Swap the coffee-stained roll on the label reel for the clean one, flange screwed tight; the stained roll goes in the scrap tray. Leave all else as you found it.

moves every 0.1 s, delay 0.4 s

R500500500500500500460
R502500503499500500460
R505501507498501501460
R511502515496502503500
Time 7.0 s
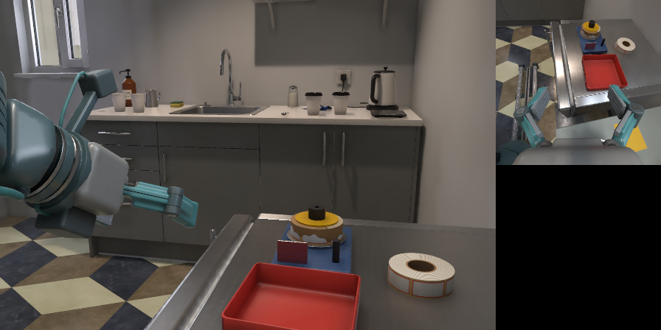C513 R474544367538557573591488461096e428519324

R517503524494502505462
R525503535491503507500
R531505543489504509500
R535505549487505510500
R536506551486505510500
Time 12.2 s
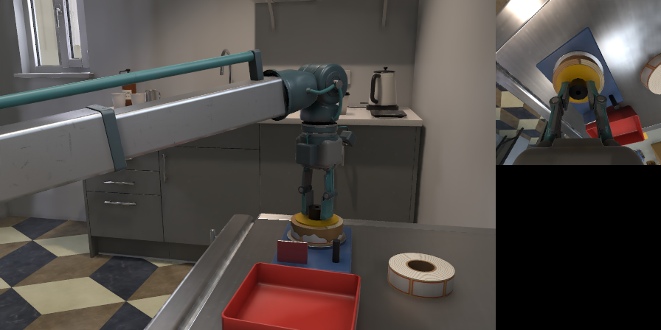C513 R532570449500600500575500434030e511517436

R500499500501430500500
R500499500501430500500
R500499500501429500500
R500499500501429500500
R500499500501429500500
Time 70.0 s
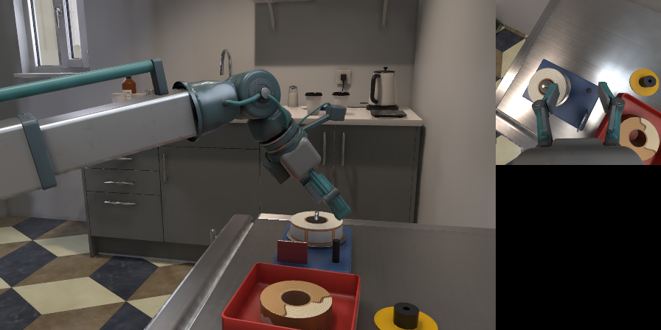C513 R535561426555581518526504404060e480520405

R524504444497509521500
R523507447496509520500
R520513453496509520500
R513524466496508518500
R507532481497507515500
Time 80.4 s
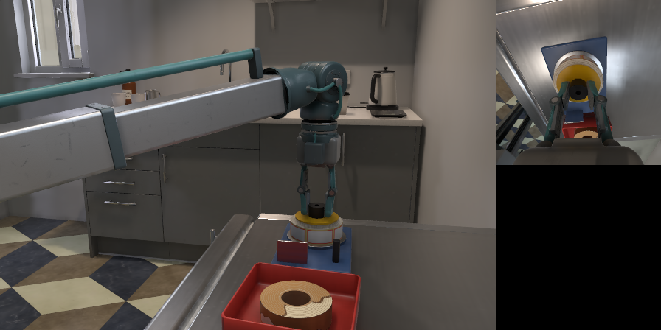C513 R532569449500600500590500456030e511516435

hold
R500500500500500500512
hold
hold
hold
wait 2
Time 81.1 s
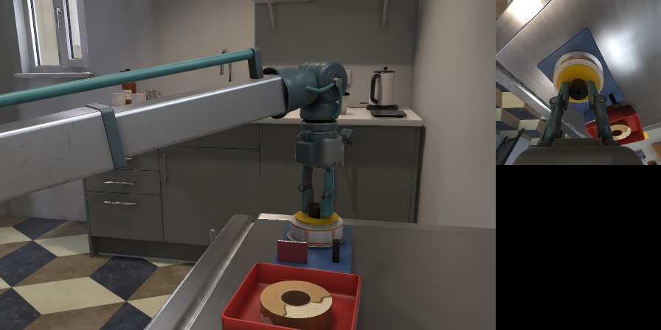C513 R532569449500600500572500430030e511516435

R500500500500496500500
R500500500500477500500
R500500500500455500500
R500500500500438500500
R500500500500432500500
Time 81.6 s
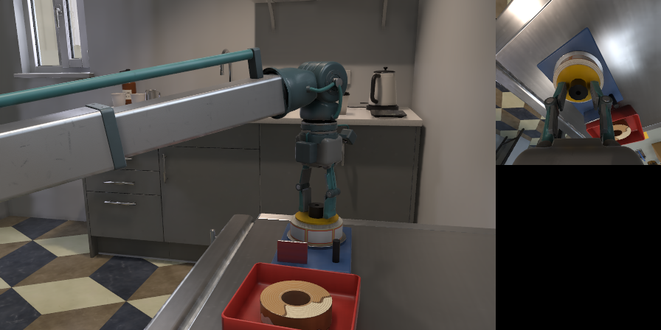C513 R532569449500600500572500430042e511516435

R500500500500430500500
R500500500500430500500
R500500500500430500500
R500500500500430500500
R500500500500430500500
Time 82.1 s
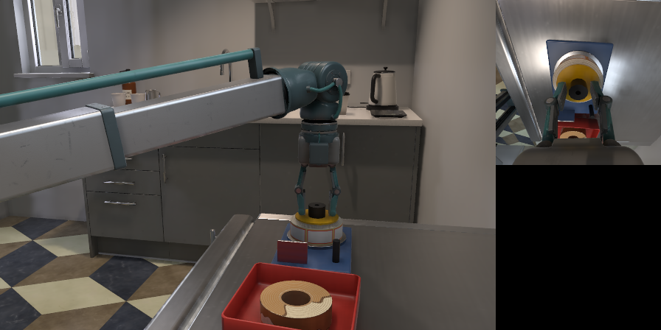C513 R532569449500600500600500496042e511516435

R500500500500429500500
R500500500500429500500
R500500500500429500500
R500500500500430500500
R500500500500430500500
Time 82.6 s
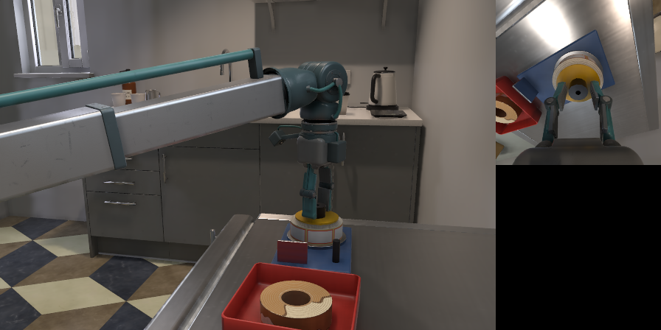C513 R532569449500600500554500584042e511516436

R500500500500430500500
R500500500500430500500
R500499500500430500500
R500499500500430500500
R500500500500429500500
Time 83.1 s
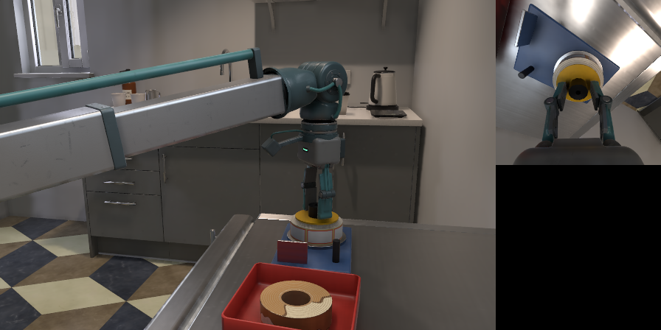C513 R532569449500600500454500589042e511516436

R500500500500429500500
R500500500500429500500
R500500500500430500500
R500500500500430500500
R500500500500430500500
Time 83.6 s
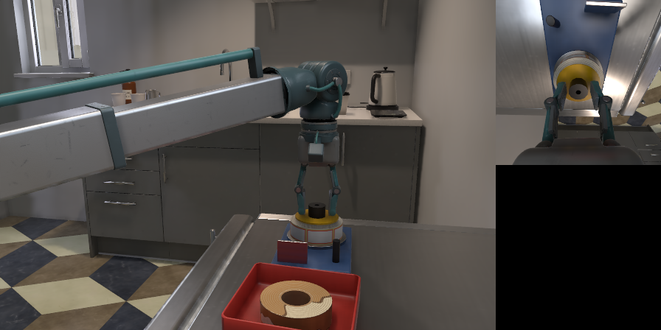C513 R532569449500600500400500505042e511516436

R500500500500430500500
R500500500500430500500
R500500500500429500500
R500500500500433500500
R500500500500453500500
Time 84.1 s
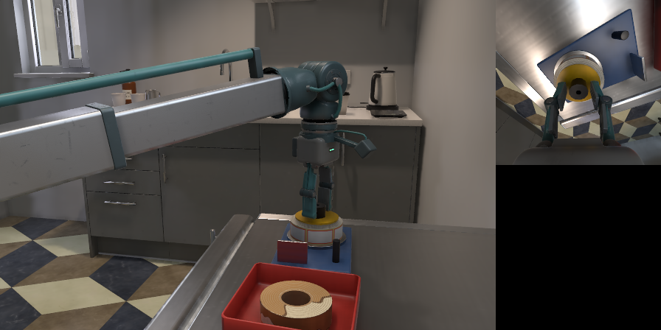C513 R532569449500600500445500416042e511516436

R500500500500475500500
hold
hold
hold
hold
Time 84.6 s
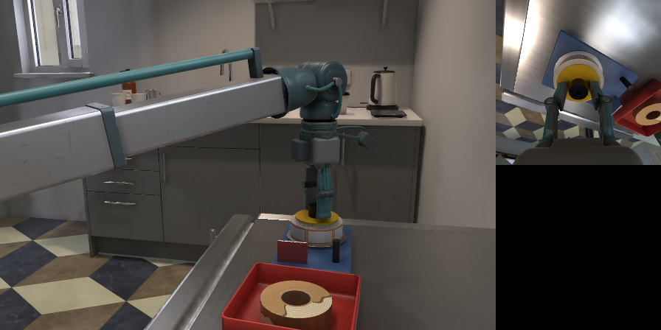C513 R532569449500600500532500405042e511516436

R500500500500500500460
R500500500500500500460
R500500500500500500460
hold
R500500500500500500465
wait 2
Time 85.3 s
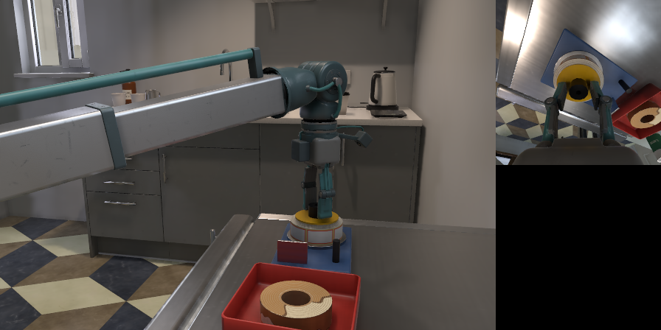C513 R532569449500600500536500407039e511516436

hold
R500500500500513500500
R500500500500535500500
R500500500500555500500
R500500500500566500500
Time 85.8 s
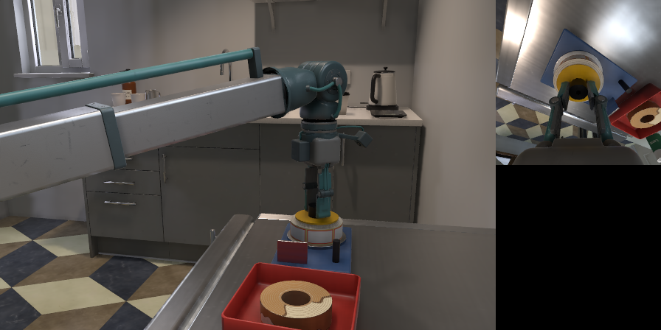C513 R532569449500600500536499407031e511516436

R500500500500569500500
R500500500500570500500
R500500500500571500500
R500500500500571500500
R500500500500571500500
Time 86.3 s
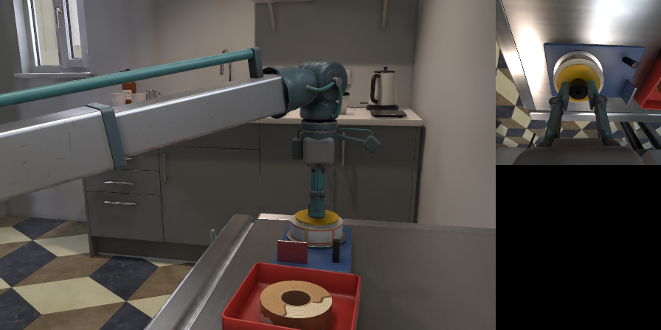C513 R532569449500600500474500403031e511516436

R500500500500570500500
R500500500500570500500
R500500500500570500500
R500500500500571500500
R500500500500571500500
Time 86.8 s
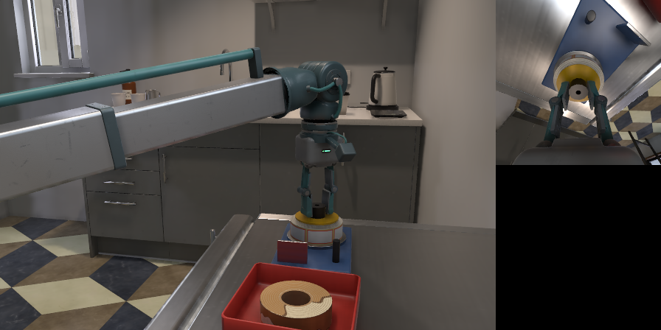C513 R532569449500600500403500474031e511516435

R500500500500570500500
R500500500500570500500
R500500500500570500500
R500500500500571500500
R500500500500571500500
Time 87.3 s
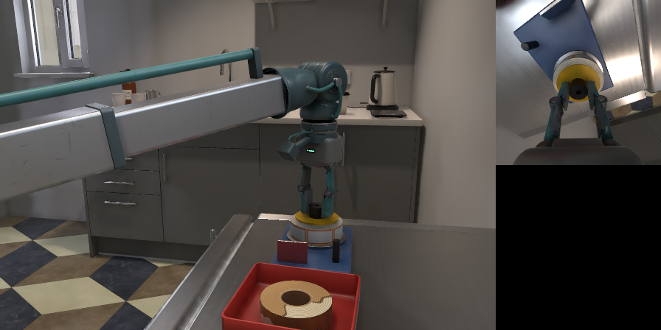C513 R532569449500600500429500571031e511516435

R500500500500571500500
R500500500500570501500
R500500500500570501500
R500500500500570501500
R500500500500571500500
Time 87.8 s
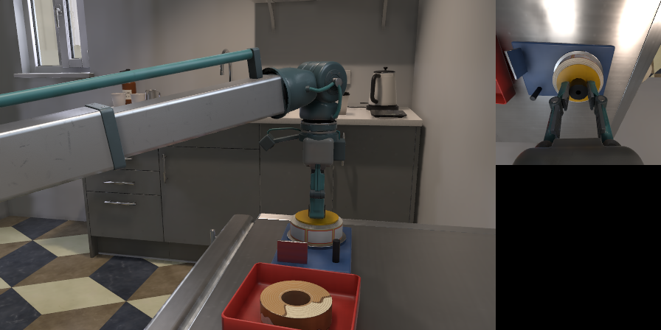C513 R532569449500600500525500597031e511516435

R500500500500571500500
R500500500500571501500
R500500500500570501500
R500500500500570501500
R500500500500558501500
